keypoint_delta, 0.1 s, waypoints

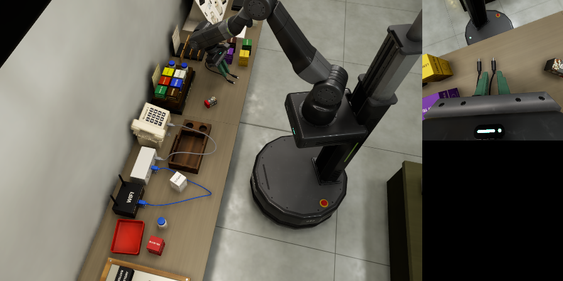R 68 1201 1121, 44 86 -24, -48 0 -87, 18. Base. Camera 1253, 0 85 53, 100 0 0

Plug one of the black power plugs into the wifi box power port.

R515510490 B500500499
